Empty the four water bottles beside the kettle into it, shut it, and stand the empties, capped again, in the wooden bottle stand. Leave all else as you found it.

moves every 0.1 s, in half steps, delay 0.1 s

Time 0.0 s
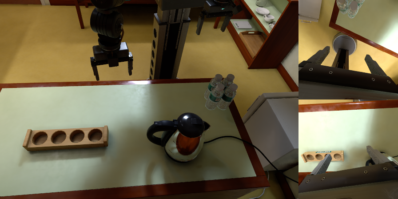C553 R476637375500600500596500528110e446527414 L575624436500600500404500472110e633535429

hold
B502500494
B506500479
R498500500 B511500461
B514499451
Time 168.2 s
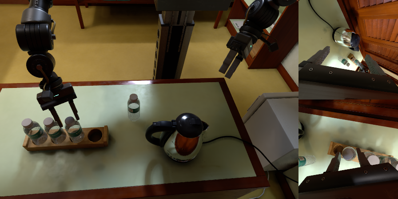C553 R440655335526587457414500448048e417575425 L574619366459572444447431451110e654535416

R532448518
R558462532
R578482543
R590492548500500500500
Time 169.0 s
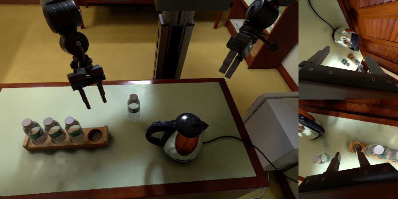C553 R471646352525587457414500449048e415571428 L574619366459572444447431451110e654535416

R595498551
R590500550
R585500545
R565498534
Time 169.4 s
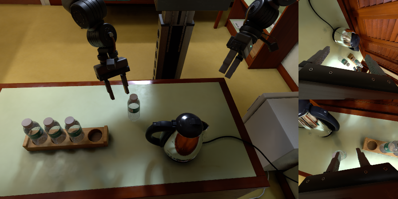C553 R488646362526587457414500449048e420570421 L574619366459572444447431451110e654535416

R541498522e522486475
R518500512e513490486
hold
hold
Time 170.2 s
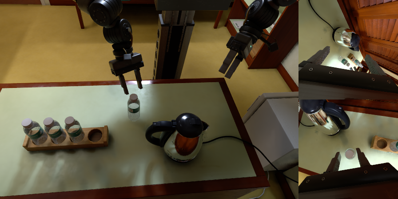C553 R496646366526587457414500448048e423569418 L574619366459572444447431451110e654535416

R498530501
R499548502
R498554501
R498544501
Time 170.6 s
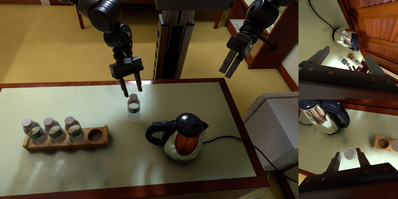C553 R495653366526587458414500448048e423574418 L574619366459572444447431451110e654535416

R500528500
R501512502
R501504502
hold
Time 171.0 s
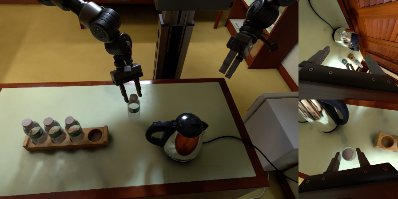C553 R495658366526587457414500448048e423577418 L574619366459572444447431451110e654535416

R500500500500502500460
R500498500500502500460
R500498500500500500460
R500498500498500501468
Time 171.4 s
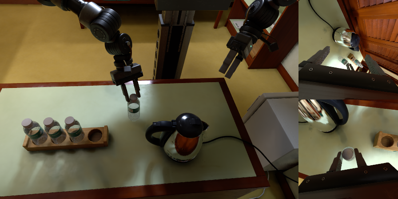C553 R495658366526587457414500449031e423577418 L574619366459572444447431451110e654535416

hold
R501500502500500500500
hold
hold
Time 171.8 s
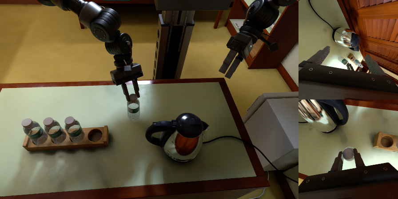C553 R495658366525587457414500449031e423577418 L574619366459572444447431451110e654535416

R500488500
R499474498
R494448493
R484430486
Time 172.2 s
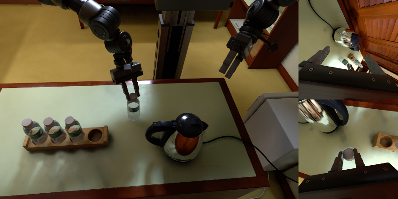C553 R495653365526586457414500449031e422574418 L574619366459572444447431451110e654535416

R464430473
R445446459e479468529
R427468445
R414488434
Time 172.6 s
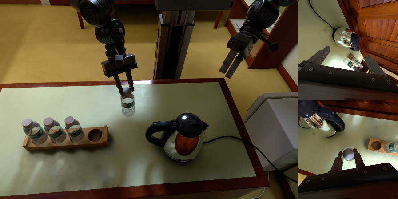C553 R486641359526587457414500449031e418568424 L574619366459572443447431451110e654535416

R410498429
R411502433
R419506439
R429512447
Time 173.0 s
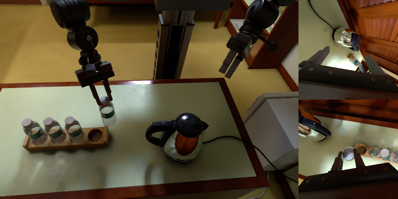C553 R465641343526587457414500449031e417569425 L574619366459572444447431451110e654535416

R452514461
R473512478
R489508491
hold
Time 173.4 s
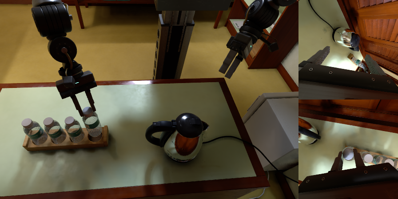C553 R458644337526587457414500449031e418571424 L574619366459572444447431451110e654535416

hold
hold
hold
R501506502
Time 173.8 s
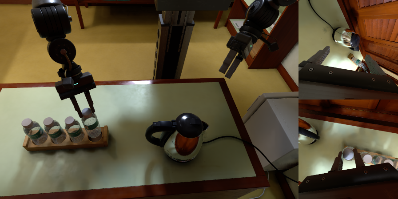C553 R458644337525587457414500449031e418571424 L574619366459572444447431451110e654535416

R501514502
R499528502
R499540502
R500546500
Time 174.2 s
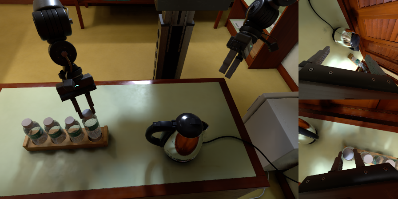C553 R458648337525587457414500449031e418573423 L574619366459572444447431451110e654535416

R500542500
R500532500e503508495
R501522502500498500517
hold
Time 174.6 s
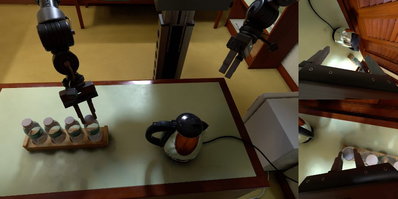C553 R457657337526587457414500449031e419575422 L574619366459572444447431451110e654535416

R501502502500500500500
hold
hold
hold
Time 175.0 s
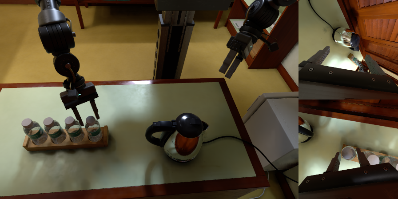C553 R458657337526587457414500448048e419576422 L574619366459572444447431451110e654535416

R500496500
R500484500
R499466502500500500540
R492444517500500500540
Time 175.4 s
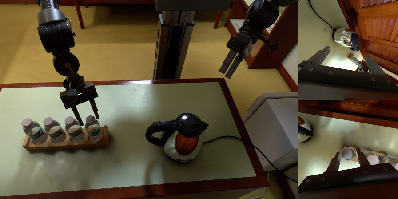C553 R457654337526586457414500449049e419574423 L574619366459572444447431451110e654535416

R482428534500500500540
R469428552500500500540
R462438564500500500532
R466458557
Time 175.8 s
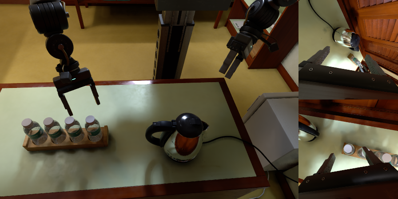C553 R453641346526586457414500449099e411570434 L574619366459572444447431451110e654535416

R477474537
R490488517
hold
hold
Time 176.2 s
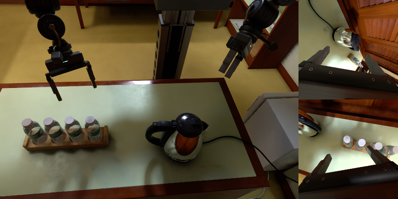C553 R449636353526586457414500449110e409570440 L574619366459572444447431451110e654535416

hold
hold
hold
hold
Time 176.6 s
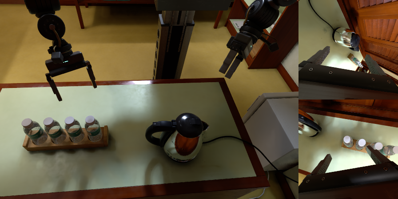C553 R449636352526586457414500449110e409570439 L574619366459572444447431451110e654535416

R500500500
hold
hold
hold
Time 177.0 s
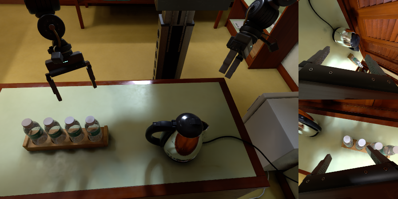C553 R449636352526586457414500448110e409570439 L574619366459572444447431451110e654535416

hold
hold
hold
hold
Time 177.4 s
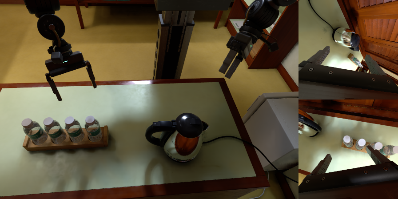C553 R449636352526586457414500449110e409570439 L574619366459572444447431451110e654535416

hold
hold
hold
hold
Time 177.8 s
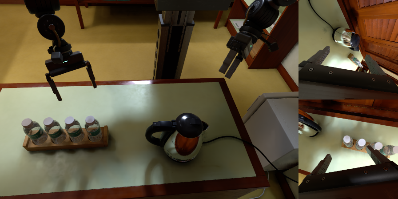C553 R449636352526586457414500449110e409570439 L574619366459572444447431451110e654535416

hold
hold
hold
hold
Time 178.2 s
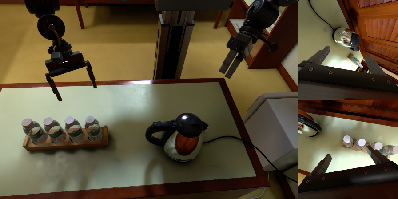C553 R449636352526586457414500449110e409570439 L574619366459572444447431451110e654535416

hold
hold
hold
hold
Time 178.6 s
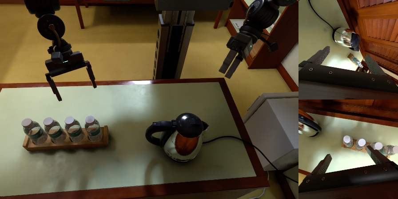C553 R449636352526586457414500449110e409570439 L574619366459572444447431451110e654535416

done
